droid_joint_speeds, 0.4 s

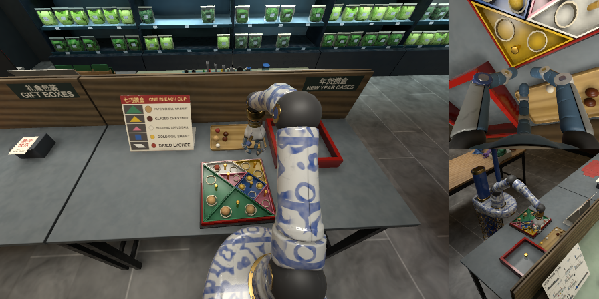R joints 6 45 9 82 -13 60 -26, 577 -21 89, -11 -8 -99, 82 56 -14, 27, tips 0 -22 147, 18 11 147, -19 11 147. Torso joints 579. Base. Camera 18 147 750, 65 -3 -76, -5 -100 0

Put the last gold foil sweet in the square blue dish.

[-0.20, 0.75, -0.20, -1.39, -0.28, 0.71, -0.13, 0.81, 0.000, 0.000, 0.000, 0.000, 0.000, 0.000, 0.000, 0.000, 0.000, 0.000, 0.000, 0.000, 0.000]
